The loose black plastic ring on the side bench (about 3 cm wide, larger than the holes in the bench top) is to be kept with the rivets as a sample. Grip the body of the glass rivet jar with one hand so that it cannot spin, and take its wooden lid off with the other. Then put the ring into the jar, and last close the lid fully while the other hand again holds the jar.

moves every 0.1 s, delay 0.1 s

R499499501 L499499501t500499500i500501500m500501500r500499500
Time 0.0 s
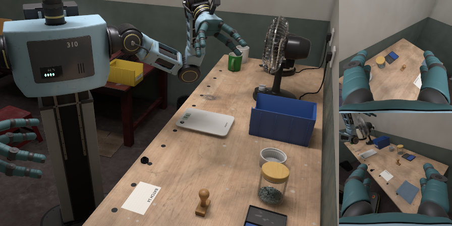C529 R432596392586533539540506408112t519434631i519566631m481566631r481434631e351606433 L539573484528544415407491465111t519566631i519434631m481434631r481566631e521618561

R499502502500501500500 L500502500500499500500t500495501i500507502m500507502r500493502
R499506503500503500500 L502507497501498500500t500482505i500527506m500527506r500473506
R499513506499507499500 L505517492502496501500t500493502i500510503m500510503r500490503
R499521510499512498500 L509527487503493501500t500483503i500528503m500528503r500472503
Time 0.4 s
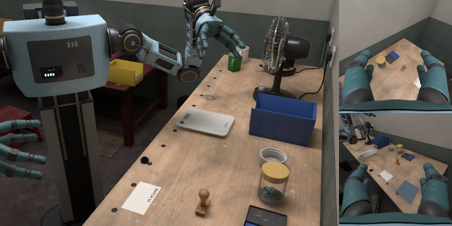C529 R433597393587533537538506408112t519434631i519566631m481566631r481434631e350607434 L540574483529545416407491463094t519556634i519446635m481446635r481554635e521619561

R499530514499516498500 L514538482504490502500t500501499i500500499m500500499r500500499
R499536517499519498500 L516546479505488502500t500489501i500517500m500517500r500483500
R499539518499520497500 L517551477506486502500t500513496i500480495m500480495r500520495
R499540519498521497500 L515554477506486502500
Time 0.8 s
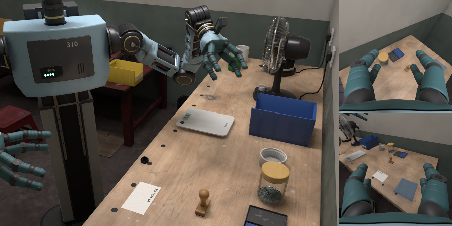C529 R433608397593532518518504402112t519434631i519566631m481566631r481434631e339618441 L546589476538550422413491452073t519549635i519459636m481459636r481541636e518622563

R500541519498521497500 L512556478507485502500
R500541519498521497500 L509558479507485502500i500490497m500490497r500510497
R501541519499521497500 L508558479507485502500
R501540519499521497500e480516535 L509558479506485503500e505498490
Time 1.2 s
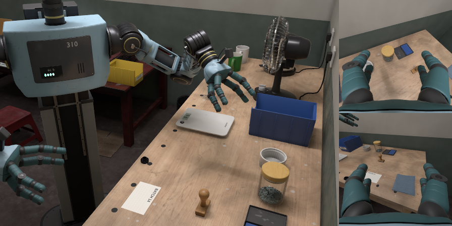C529 R433624403595529491490501400112t519434631i519566631m481566631r481434631e326627454 L551610468550558435424493436107t519562631i519439631m481439631r481561631e516623565

R501538518498520497500e488517534 L510558479506485503500e506500483
R501534516498518497500 L511557478506485502500e506503476
R501526513499514498500 L511553478506486502500e508500474
R500518510499510499500 L511548480506487502500e510495474
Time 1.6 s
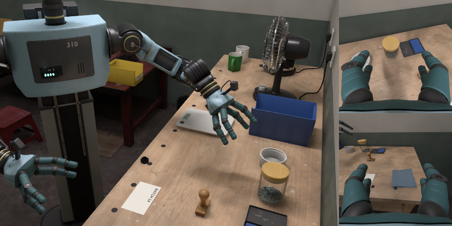C529 R434637408591525468467500406112t519434631i519566631m481566631r481434631e320633467 L556631460558564450437497422108t519562631i519438631m481438631r481562631e519623560

R499510506499506500500 L510538485505490502500e509493478
L507526490503493501500e506495484
R499501501500501500500 L504514495e503497491
hold
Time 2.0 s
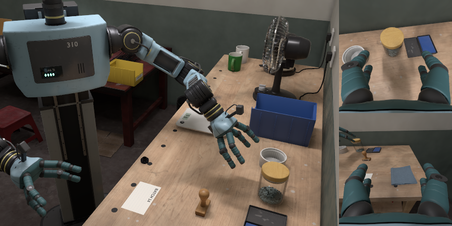C529 R434641410589524461460500408112t519434631i519566631m481566631r481434631e322638474 L559644455562568461447500415108t519562631i519438631m481438631r481562631e522622552

hold
hold
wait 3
R499499501 L498499501
hold
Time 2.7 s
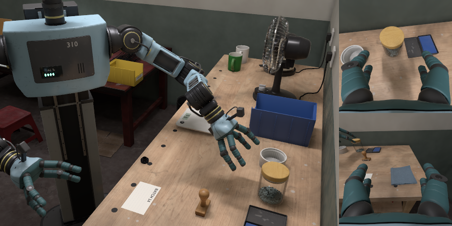C529 R434641410589525461460500408112t519434631i519566631m481566631r481434631e322638474 L560645455562568461447500415108t519562631i519438631m481438631r481562631e522621551

hold
hold
L503500500501499501500t500495500i500505500m500505500r500495500
L507502498e504494495
L515506494501500502500t500495500i500505500m500505500r500495500e507491492
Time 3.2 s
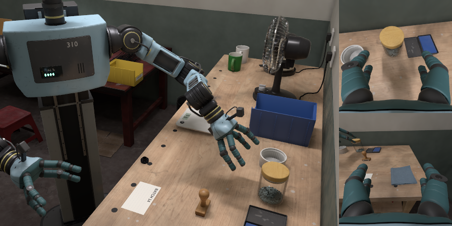C529 R433641410589525461460500408112t519434631i519566631m481566631r481434631e322638474 L560645455562568462448500415106t519561631i519439631m481439631r481561631e522621551

R499500501 L523509491502500503500t500491501i500514502m500514502r500486502e506493488
L529512489502500504500t500499500i500501500m500501500r500499500e502499482
L532513487502500504500
L531515486
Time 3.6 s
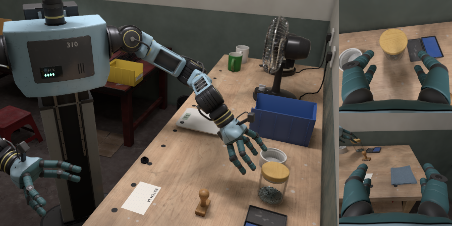C529 R433641410589525461460500409112t519434631i519566631m481566631r481434631e322638474 L567648452560572464448500415088t519553632i519449632m481449632r481551632e524619547

L527516487
L522514489499500498500
L517512491
L511509493498500497500
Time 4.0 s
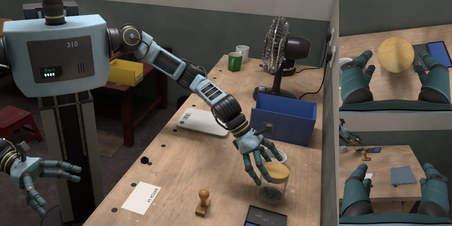C529 R433641410589525461460500409112t519434631i519566631m481566631r481434631e322638475 L578654447558573465448500415095t519556631i519444631m481444631r481556631e523620540

L506506496
L502503498e501499498
hold
hold
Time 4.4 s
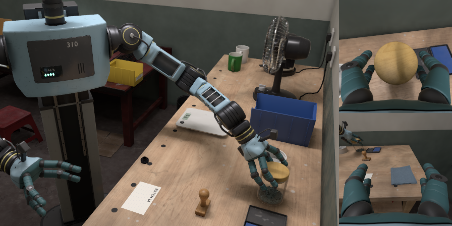C529 R433641410589525461460500408112t519434631i519566631m481566631r481434631e322638475 L581657445560571464448500415096t519556631i519444631m481444631r481556631e522621537

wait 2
Rt500505500i500495500m500495500r500505500 Lt500495500i500505500m500505500r500495500
hold
Rt500505500 Lt500495500
Rt500504500i500496500m500496500r500504500 Lt500495500i500505500m500505500r500495500
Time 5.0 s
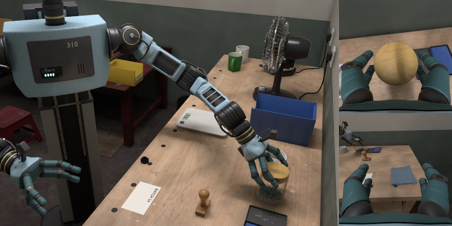C529 R433641410589525461460500408108t519438631i519563631m481563631r481437631e322639474 L581657445560571464448500415089t519553631i519447631m481447631r481553631e523621537

Rt500504501i500493502m500493502r500507502 Lt500495500i500505500m500505500r500495500
Rt500515502i500476503m500476503r500524503 Lt500495500i500505500m500505500r500495500
Rt500505501i500493502m500493502r500507502 Lt500495500i500505500m500505500r500495500
Rt500513501i500481501m500481501r500519501 Lt500495500i500505500m500505500r500495500
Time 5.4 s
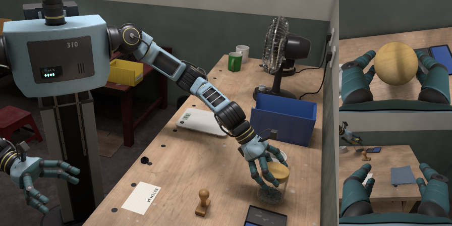C529 R433641410589525461460500408094t519444632i519554633m481554633r481446633e322639474 L581657445560571464448500415079t519547631i519452631m481452631r481548631e523621537

Rt500492498i500511497m500511497r500489497 Lt500495500i500505500m500505500r500495500
Lt500501500i500505500m500505500r500499500
Rt500490498 Li500505500m500499500r500501500
R499499501 Lt500492500i500511500m500512500r500488500
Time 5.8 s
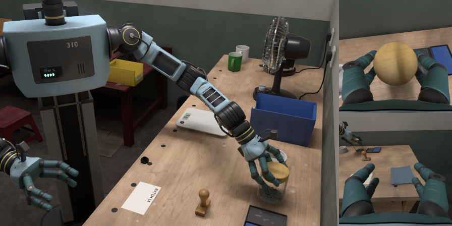C529 R433641410589525461460500408088t519446632i519551633m481551633r481449633e322639474 L581657445560571464448500415071t519544631i519456631m481455631r481545631e523621537

Lt500474496i500533494m500534494r500464494
Lt500461490i500551482m500553481r500445481
L498497501t500460488i500556477m500557476r500442477
L498494500500501500500t500462489i500556476m500558476
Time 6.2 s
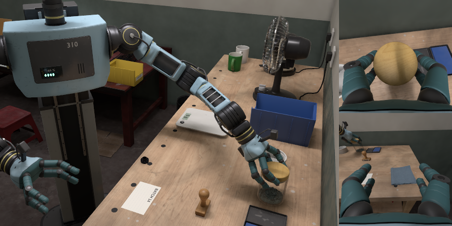C529 R433641410589525461460500408099t519442631i519557631m481557631r481443631e322639474 L581657445560571464448500415066t519541630i519458631m481457631r481543631e523620537

L494487499499503500500
L488478498499505500500
L478472497500508499500
L468468494500511500500
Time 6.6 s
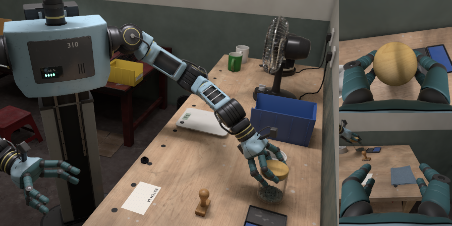C529 R434641410589525461460500408099t519442631i519557631m481557631r481443631e322639474 L580654444559571462446500416065t519540630i519459631m481457631r481542631e524619539

L459467491500514500500
L452468488500517500500
L447469487500518500500
L445470487500519501500
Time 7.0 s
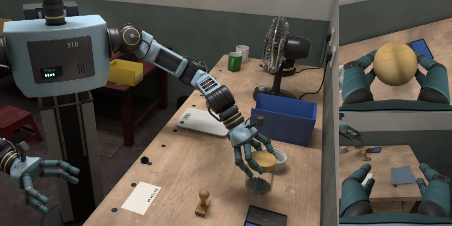C529 R433641410589525461460500408099t519442631i519557631m481557631r481443631e322638474 L567644441552571453433500426065t519540630i519459631m481457631r481542631e526616542

L444470487500519501500
L444471487500519500500e499500490
L444471487500519500500
L444470486500519501500
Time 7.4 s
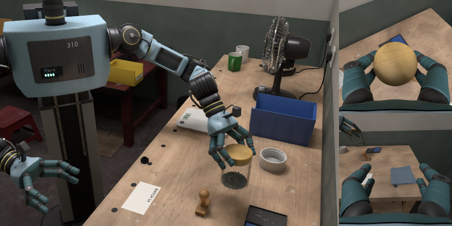C529 R433641410589525461460500408099t519442631i519557631m481557631r481443631e322638474 L547634435540572443418500443065t519540630i519459631m481457631r481542631e526615541

L444472486501519501500
L444474486500519501500
L443480486500518500500
L442487486500517500500
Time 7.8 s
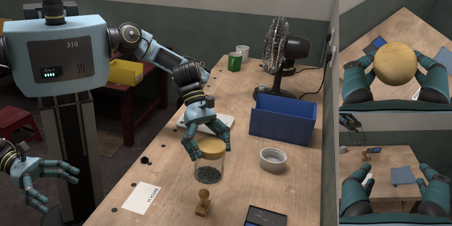C529 R433641410589525461460500409099t519442631i519557631m481557631r481443631e322638474 L527625430525572436407500464065t519540630i519459631m481457631r481542631e526615534

Re496495494 L452493489500514500500e490508478
Re490487487 L471496494e493506486
Re487481481
Re487480481 L493499500500502501500
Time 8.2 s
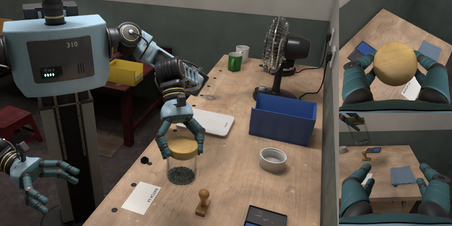C529 R433641410589524461460500409099t519442631i519557631m481557631r481443631e320637473 L510622425514573433402500480065t519540630i519459631m481457631r481542631e523617527

R500501502499498498500 L477503495500506501500
R500503503499497496500 L458507490500511500500
R502507505498494492500 L445509486500514500500
R502510506496492488500 L442510486500514500500
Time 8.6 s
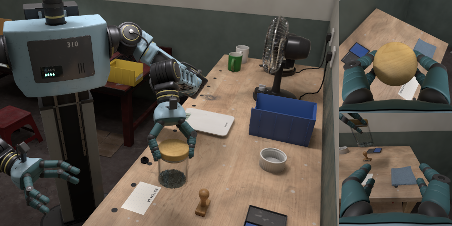C529 R434641410590522462461500408099t519442631i519557631m481557631r481443631e316631467 L503623423509573432401500487065t519540630i519459631m481457631r481542631e521618524

R499513503495492487500 L447509488500513500500
R494515499496494487500 L453508489500512500500e483509479
R496514500496493488500 L454508490500512501500
R504512504496491488500 L450508489500513501500
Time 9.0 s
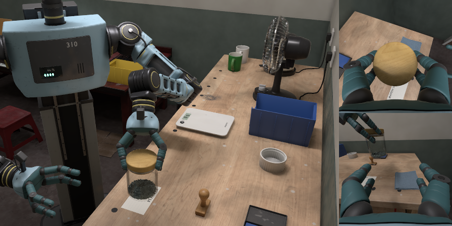C529 R434645411595506470470501405099t519442631i519557631m481557631r481443631e314616454 L483627417498573432400500504065t519540630i519459631m481457631r481542631e516621515

R512510505496491489500 L447509488500514500500
R521506502497493492500 L449509488500513500500
R527502498498496495500 L457507490500511500500
R533498496 L469504494500508501500
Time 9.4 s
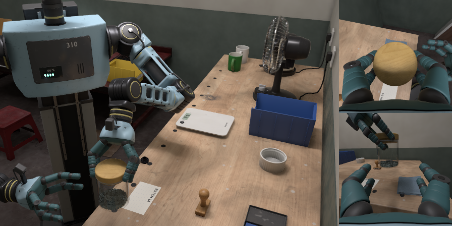C529 R438649412598491480480500402099t519442631i519557631m481557631r481443631e322617449 L464631412487574434402500520065t519540630i519459631m481457631r481542631e509623507

R534496495 L481502497500505501500
R532496496500500500500 L491500500
R527496496 L497499501500501500500
R519497497
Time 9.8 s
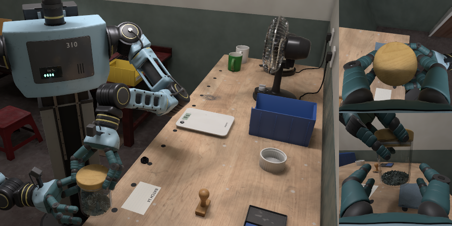C529 R450648410598489482481500402099t519442631i519557631m481557631r481443631e331621445 L456633409481574435404500527065t519540630i519459631m481457631r481542631e505623503

R512498499
L500498502
hold
R500499501
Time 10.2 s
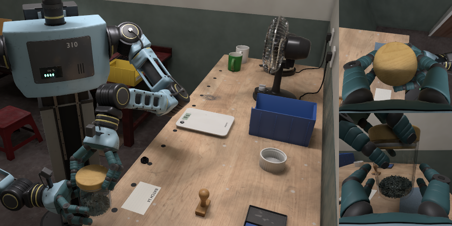C529 R455648409598489481481500402099t519442631i519557631m481557631r481443631e336622444 L455633409481574435404500527065t519540630i519459631m481457631r481542631e505623503

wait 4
R500499502 L500498502
L501498502
R500499502
hold
hold
